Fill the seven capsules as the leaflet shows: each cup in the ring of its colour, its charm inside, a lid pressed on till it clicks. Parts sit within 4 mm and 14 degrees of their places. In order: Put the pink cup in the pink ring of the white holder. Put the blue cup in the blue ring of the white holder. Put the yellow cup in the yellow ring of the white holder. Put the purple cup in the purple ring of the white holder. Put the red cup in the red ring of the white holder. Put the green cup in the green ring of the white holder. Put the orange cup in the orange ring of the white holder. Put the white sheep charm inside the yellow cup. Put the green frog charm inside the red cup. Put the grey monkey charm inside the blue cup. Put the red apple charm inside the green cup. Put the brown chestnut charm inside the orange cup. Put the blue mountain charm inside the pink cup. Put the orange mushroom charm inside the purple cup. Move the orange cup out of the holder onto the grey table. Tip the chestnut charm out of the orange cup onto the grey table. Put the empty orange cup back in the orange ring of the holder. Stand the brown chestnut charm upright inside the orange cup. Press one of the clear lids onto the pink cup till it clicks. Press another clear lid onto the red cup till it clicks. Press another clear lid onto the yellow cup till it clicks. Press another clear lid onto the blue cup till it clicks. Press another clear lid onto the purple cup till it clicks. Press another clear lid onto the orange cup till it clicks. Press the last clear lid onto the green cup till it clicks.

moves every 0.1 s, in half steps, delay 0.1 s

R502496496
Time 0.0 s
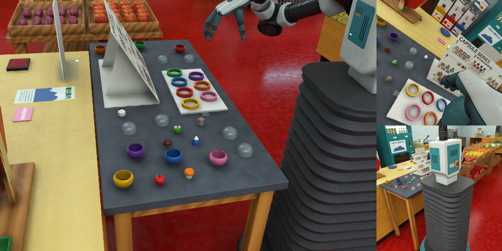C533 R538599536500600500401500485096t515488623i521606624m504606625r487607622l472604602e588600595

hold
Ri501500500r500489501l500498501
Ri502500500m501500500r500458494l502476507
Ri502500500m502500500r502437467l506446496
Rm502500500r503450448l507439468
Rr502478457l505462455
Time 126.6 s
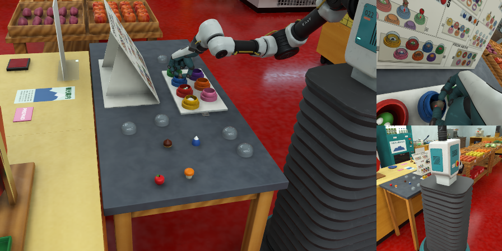C533 R502652566500600500412499547007t518531607i518560609m507545563r490543556l478542551e600619581

Rt500496500i500503500r500499500
Rt500494500i499506500
Rt500497500i499506500m500499505r500499504l500498504
Ri499504499m500498507l500499503
Ri500501499m500498508r500499507l501498506
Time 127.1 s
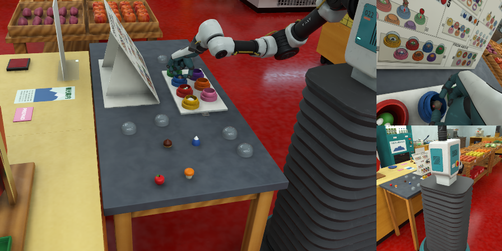C533 R502652566499600500412499547014t518526607i517567608m507543567r490541559l478540553e600619581

Rt499501499m500500506l500500503
Rm500501504r500500504l500500503
Rl500500502
Rm500500502r500500502
hold
Rl501500501
R502488498
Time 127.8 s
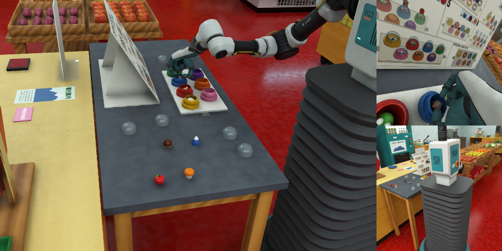C533 R502652566500600500412499547013t517527606i517567608m507543574r490541566l478540558e600619581

R502476498l500499501
R500460498t499495500i499505500l500499501
R500448498
R502448498
R502460498
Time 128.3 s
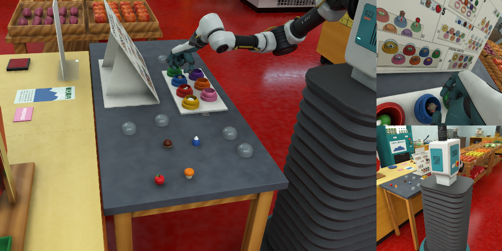C533 R502644566499600500412499547019t516523606i517571608m507543574r490541566l479539560e597613585

R502474498
R500486498
hold
hold
hold
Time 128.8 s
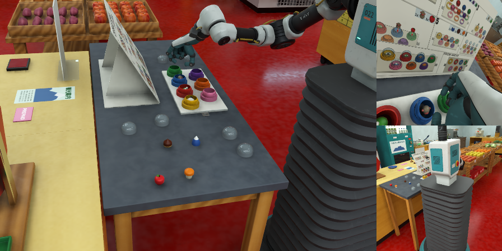C533 R502640566500600500412499547020t516522606i517572608m507543574r490541566l479539560e596611587

B500501503
B500506513
B501512526
R502496494500498500500 B501519540
B501524551
B501529562
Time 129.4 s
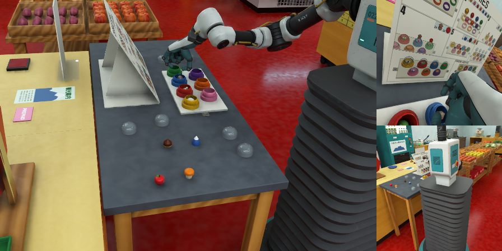C533 R497640548500600500407500538020t516522606i517572608m507543574r490541566l479539560e588611575

B501532569
B501534575
B501535576
B501535575
R502496500 B501533572
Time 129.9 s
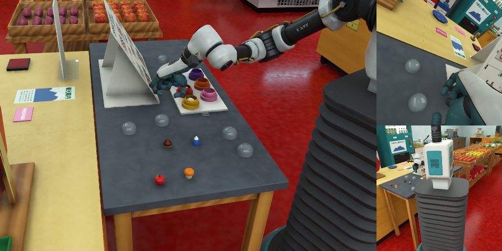C533 R494640491500600500401500512020t516522606i517572608m507543574r490541566l479539560e574610540

B501530566
B501526557
B500521546
B500515533
B500510520
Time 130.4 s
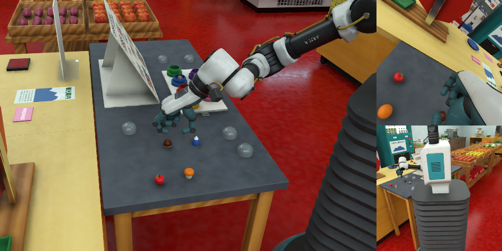C533 R502640446500600500400500491020t516522606i517572608m507543574r490541566l479539560e570610514

hold
hold
hold
hold
hold
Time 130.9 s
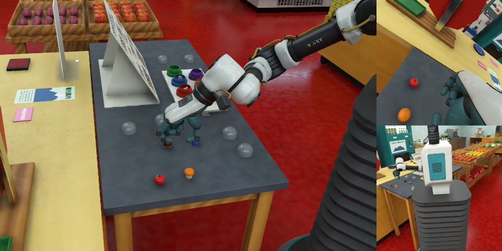C533 R503640442500600500401500489020t516522606i517572608m507543574r490541566l479539560e570610512

R490506480
R473518460500498500500
R459530437500496500500
R453532427502496500500
R461530435502496500500
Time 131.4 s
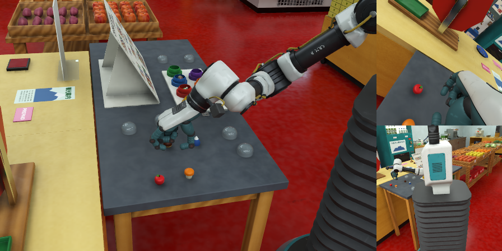C533 R497644434500600500401500487020t516522606i517572608m507543574r490541566l479539560e573622490

R475520454
R488508480500498502500
hold
R502496502
R502496500500500502500
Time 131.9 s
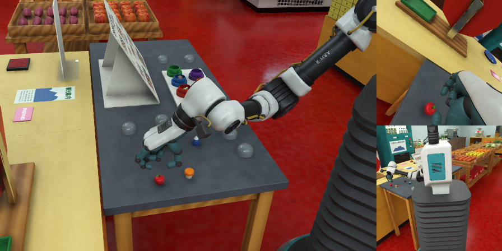C533 R492648426501600500401501485020t516522606i517572608m507543574r490541566l479539560e574623481

hold
hold
R502512502
R502528502
R502534502
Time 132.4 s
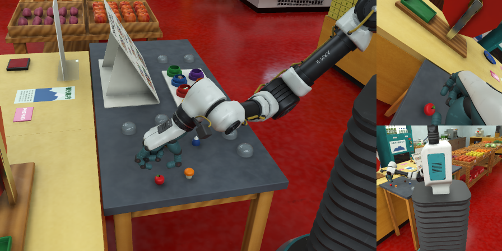C533 R492650426500600500401500485020t516522606i517572608m507543574r490541566l479539560e575624481

R502532502498500500500
R502526502
R502520500t501505500i501495500
R502510500
Ri501495500
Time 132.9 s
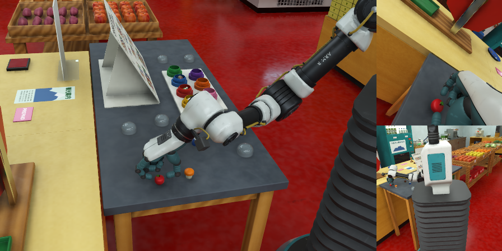C533 R492658426500600500401500485017t517525606i517569608m507543574r490541566l479539560e577625481

R504498500i500495500
Rt500501500i500495500
Rt500502500i500495500
R502496500t501503500i501495500
Rt501500500i500499499
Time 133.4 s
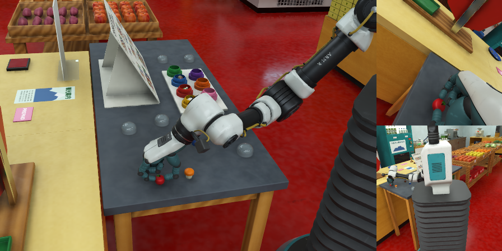C533 R492658426500600500401500485010t517528606i518563608m507543574r490541566l479539560e577625481

Rt501503499i501497498m500500498r500500499l500501498
Rt500504498i501495497m500500497r500500497l501500497
R502488500i501495498m500500497l501500497
R502474500t500504498i501494498m500500497r500500497l501501497
R502456500m500500497r500500497l501500497
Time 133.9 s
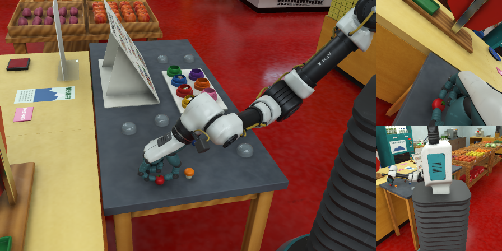C533 R492657426500600500401500485010t518529607i518563608m507543571r490540563l479539557e576625481

R502444500m500500497r500500497l500500498
R502446500t499504498m500500497r500500497l500500498
R502456500
R504472500m500500497r500501497l500501498
R504484500
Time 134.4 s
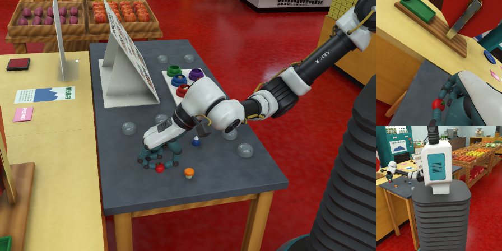C533 R492647426500600499401500485010t518529607i518563609m507543567r491540559l479540553e573623481

Rm500500497l500501498
Rm500501498r499501499
hold
hold
Rm500501499r500501499l500501500 B498499492
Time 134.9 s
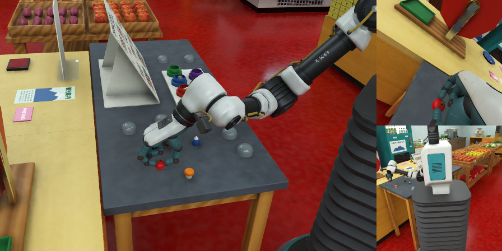C533 R492646426500600500401500485010t517529607i518563609m507544564r490542557l478541551e573622481

B495498479
R502496504 B491497463
B487496450
B484494439
B482494432
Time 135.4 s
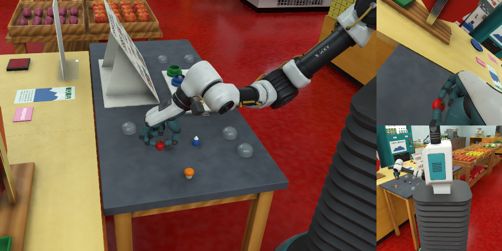C533 R491646456500600500400500500010t517529607i518563609m507545563r490543556l478542551e579622500

B481494426
B481494426
B482494430
B483494436
B486495446
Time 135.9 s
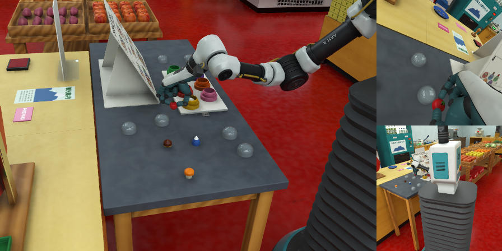C533 R500646510500600499403500525010t517529607i518563609m507545563r490543556l478542551e597622529

B490497459
B494498475
R500498494502500500500
R498498496
hold
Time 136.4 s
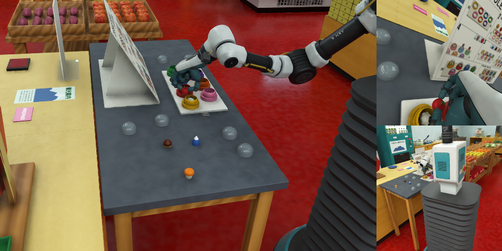C533 R506646527500600500406500533010t517529607i518563609m507545563r490543556l478542551e604623538

hold
hold
hold
hold
hold
